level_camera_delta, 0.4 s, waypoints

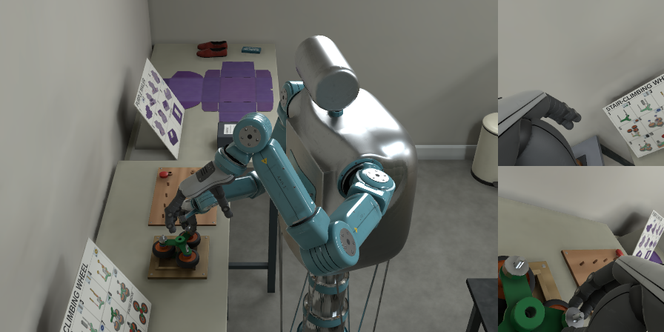R -185 1358 1583, -1 100 0, -53 -1 85, 20, tips 15 29 124, 23 64 125, 6 63 125. L -95 845 1016, 0 100 0, 96 0 29, 96, tips 15 12 123, 21 -106 124, 4 -106 125. Base. Camera 1437, 0 58 82, 100 0 0

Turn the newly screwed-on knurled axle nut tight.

R499500500500409499506t500496500i500503500m500503500 L500500500 B500500500
